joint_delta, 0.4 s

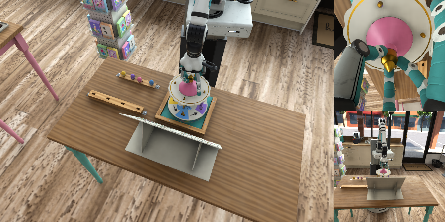R joints 9 11 129 -1 40 73, 454 -60 238, 0 -1 -100, 14 -99 1, 21, tips 0 -18 145, 89 -29 145, 12 15 146, -11 15 146, -90 -29 144. Torso joints 818. Base. Camera 1189 -73 1061, -55 -7 -83, -13 99 -1

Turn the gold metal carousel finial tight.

R501500498502503977485t500526481i500500500m483481484r516478483l499500500
